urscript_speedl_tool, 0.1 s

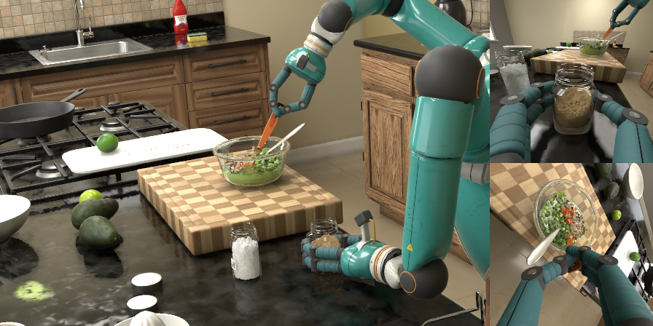R 43 411 1690, -57 81 -12, -81 -53 25, 0, tips 0 -1 142, 12 0 144, -12 4 146. L 93 556 1283, -57 9 82, 82 2 57, 46, tips 0 35 145, 12 -29 146, -12 -29 146. Camera 599, -2 30 96, 100 8 0

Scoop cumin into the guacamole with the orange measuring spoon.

speedl(in_tool([0.000, -0.009, -0.002, -0.08, 0.05, -0.73]), a=5) # right
rq_move(255) # right
set_thumb([0.000, 0.000, 0.000]) # right
set_index([0.000, 0.000, 0.000]) # right
set_middle([0.000, 0.000, 0.000]) # right
speedl(in_tool([0.000, 0.000, 0.000, 0.00, 0.00, 0.00]), a=5) # left
rq_move(191) # left
set_thumb([0.000, 0.000, 0.000]) # left
set_index([0.000, 0.000, 0.000]) # left
set_middle([0.000, 0.000, 0.000]) # left
